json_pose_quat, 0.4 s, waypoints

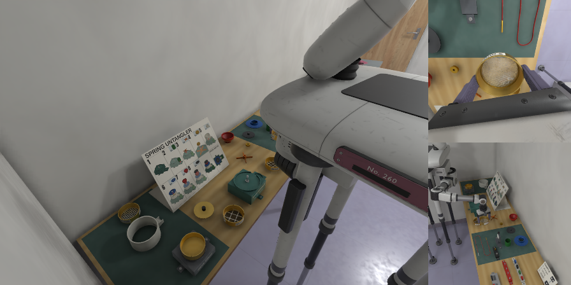R 576 -354 141, 0 -1 -100, -88 -47 0, 90. Base. Camera -68 524 814, 68 -45 -57, -57 -82 -4
{"arm": {"position": [0.576, -0.354, 0.141], "rotation": [0.004, 0.858, -0.513, 0.005], "gripper": 0.090}, "base": [0.000, 0.000, 0.000]}

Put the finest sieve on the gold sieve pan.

{"arm": {"position": [0.591, -0.200, 0.143], "rotation": [-0.001, 0.874, -0.486, 0.001], "gripper": 0.081}}
